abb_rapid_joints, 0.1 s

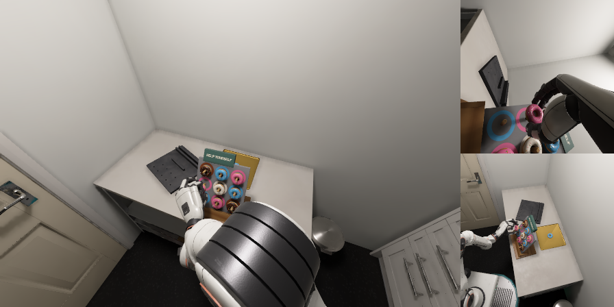R joints -92 32 129 65 -83 -31, 224 608 191, 78 36 -51, -5 85 52, 48, tips 21 31 177, 34 100 178, 9 101 178, -14 58 88, -30 56 80. Torso joints 578. Base. Head 42 45. Camera 0 214 848, 53 48 -70, 67 -74 0
MoveAbsJ [-92.2,32.2,129.0,65.3,-83.3,-31.5], vmax, fine, tool0;
g_MoveTo 48.0;
Set_thumb [21.4,30.8,176.6];
Set_index [34.0,99.8,177.6];
Set_middle [9.2,100.5,177.7];
Set_ring [-13.7,58.2,88.4];
Set_little [-30.3,56.0,79.9];
Set_torso [578.3];
Set_base [0.0,0.0,0.0];
Set_head [42.3,44.5];

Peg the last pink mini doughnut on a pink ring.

MoveAbsJ [-91.9,32.5,128.8,64.9,-83.4,-31.3], vmax, fine, tool0;
g_MoveTo 45.2;
Set_thumb [21.7,32.7,176.4];
Set_index [33.8,98.8,177.4];
Set_middle [9.1,100.4,177.3];
Set_ring [-13.9,57.5,89.1];
Set_little [-29.9,56.0,79.6];
Set_base [0.1,0.0,0.0];
